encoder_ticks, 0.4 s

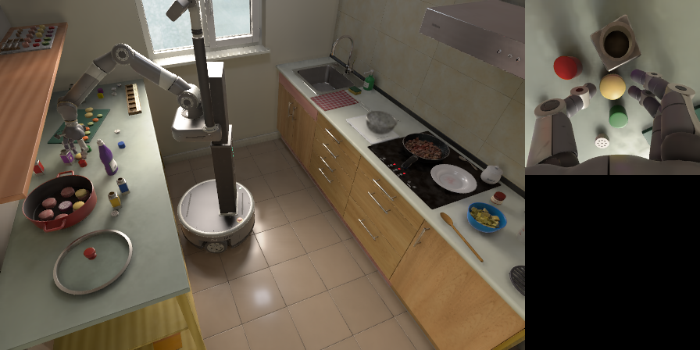R joints 4 45 29 87 -32 51 48, 690 208 30, 11 16 -98, 83 -56 0, 56, tips 0 -41 176, 30 39 178, 0 38 178, -30 125 157. Torso joints 801. Base. Camera -294 1589 1122, -3 -73 -68, -100 4 0
2098,2566,2377,3033,1685,2634,2598,56,0,-41,176,30,39,178,0,38,178,-30,125,157,801,0,0,2048

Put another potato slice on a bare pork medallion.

2090,2578,2370,3026,1680,2635,2601,56,0,-41,176,30,39,178,0,38,178,-30,125,157,801,0,0,2048
